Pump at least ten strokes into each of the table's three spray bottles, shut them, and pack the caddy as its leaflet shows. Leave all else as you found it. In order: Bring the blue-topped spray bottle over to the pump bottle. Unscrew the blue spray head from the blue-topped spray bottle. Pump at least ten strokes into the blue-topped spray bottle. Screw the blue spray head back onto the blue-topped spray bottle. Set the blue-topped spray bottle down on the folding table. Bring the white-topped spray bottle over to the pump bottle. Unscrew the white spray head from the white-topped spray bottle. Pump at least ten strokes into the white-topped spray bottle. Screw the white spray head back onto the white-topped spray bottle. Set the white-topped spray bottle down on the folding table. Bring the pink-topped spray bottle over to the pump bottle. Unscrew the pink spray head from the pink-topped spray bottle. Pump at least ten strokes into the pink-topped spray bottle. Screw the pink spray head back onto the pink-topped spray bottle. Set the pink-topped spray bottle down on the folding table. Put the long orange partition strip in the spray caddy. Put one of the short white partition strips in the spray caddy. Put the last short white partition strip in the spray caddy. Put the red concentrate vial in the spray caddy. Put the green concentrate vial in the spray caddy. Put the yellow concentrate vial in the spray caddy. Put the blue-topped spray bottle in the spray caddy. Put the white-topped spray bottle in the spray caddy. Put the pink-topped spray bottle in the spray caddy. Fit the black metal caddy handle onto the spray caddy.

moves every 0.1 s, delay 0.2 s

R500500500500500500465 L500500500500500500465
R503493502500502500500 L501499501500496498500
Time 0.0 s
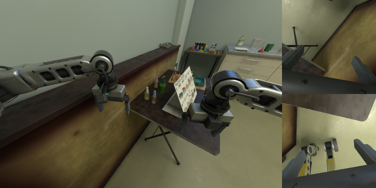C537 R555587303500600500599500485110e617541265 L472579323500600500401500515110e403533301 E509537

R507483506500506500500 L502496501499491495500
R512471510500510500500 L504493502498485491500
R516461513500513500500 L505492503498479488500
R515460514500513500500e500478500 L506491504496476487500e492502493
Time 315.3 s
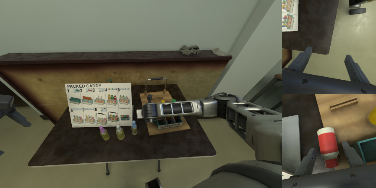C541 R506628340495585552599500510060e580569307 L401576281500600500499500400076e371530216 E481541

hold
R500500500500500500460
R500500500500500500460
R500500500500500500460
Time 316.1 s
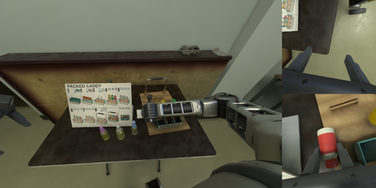C541 R506628340495585552599500510036e580569307 L401576281500600500499500400076e371530216 E481541

hold
hold
hold
hold
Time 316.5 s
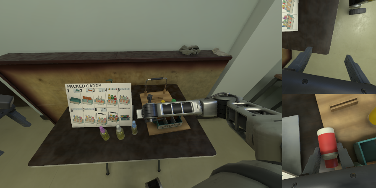C541 R506628340495585552599500510036e580569307 L401576281500600500499500400076e371530216 E481541

hold
hold
hold
hold
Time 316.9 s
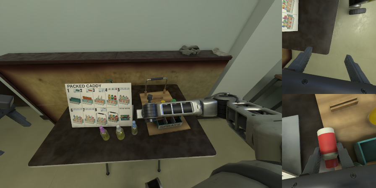C541 R506628340495585552599500510036e580569307 L401576281500600500499500400076e371530216 E481541

hold
hold
hold
hold
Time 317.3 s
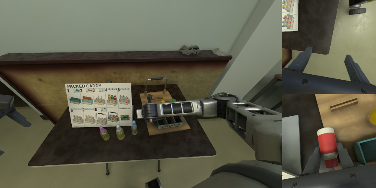C541 R506628340495585552599500510036e580569307 L401576281500600500499500400076e371530216 E481541

hold
hold
hold
hold
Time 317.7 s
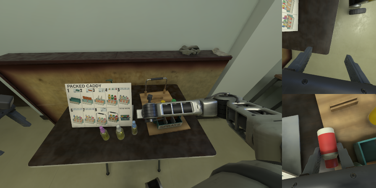C541 R506628340495585552599500510036e580569307 L401576281500600500499500400076e371530216 E481541

hold
hold
hold
hold
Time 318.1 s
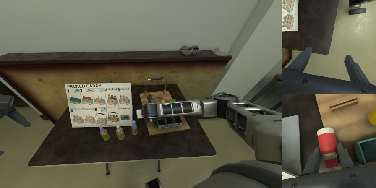C541 R506628340495585552599500510036e580569307 L401576281500600500499500400076e371530216 E481541

hold
hold
hold
hold
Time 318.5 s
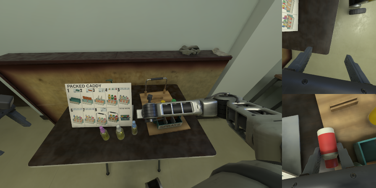C541 R506628340495585552599500510036e580569307 L401576281500600500499500400076e371530216 E481541

hold
hold
hold
hold
